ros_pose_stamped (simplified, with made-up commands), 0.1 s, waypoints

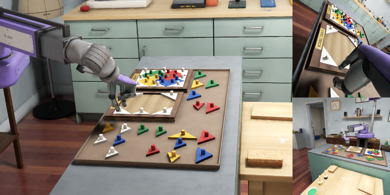R 535 -271 72, 0 0 -100, 59 81 0, 6, tips 15 29 122, 15 66 123, 7 34 84, -9 31 78, -18 32 70. Base. Camera 631 -1771 688, -1 93 -37, 100 -2 -6
pose: {position: {x: 0.5350, y: -0.2714, z: 0.0718}, orientation: {x: -0.307, y: -0.952, z: -0.001, w: 0.001}}
gripper: {position: 0.0060}
thumb: {thumb_x: 0.0150, thumb_y: 0.0294, thumb_z: 0.1216}
index: {index_x: 0.0152, index_y: 0.0662, index_z: 0.1227}
middle: {middle_x: 0.0066, middle_y: 0.0345, middle_z: 0.0844}
ring: {ring_x: -0.0089, ring_y: 0.0312, ring_z: 0.0781}
little: {little_x: -0.0179, little_y: 0.0316, little_z: 0.0697}
base: {forward: 0.0000, left: 0.0000, turn_left: 0.000}

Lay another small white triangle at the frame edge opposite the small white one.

pose: {position: {x: 0.5453, y: -0.3296, z: 0.0513}, orientation: {x: -0.272, y: -0.962, z: 0.001, w: 0.000}}
thumb: {thumb_x: 0.0152, thumb_y: 0.0301, thumb_z: 0.1214}
index: {index_x: 0.0153, index_y: 0.0654, index_z: 0.1228}
middle: {middle_x: 0.0066, middle_y: 0.0362, middle_z: 0.0864}
ring: {ring_x: -0.0090, ring_y: 0.0310, ring_z: 0.0773}
little: {little_x: -0.0175, little_y: 0.0319, little_z: 0.0709}
base: {forward: 0.0001, left: 0.0001, turn_left: 0.000}
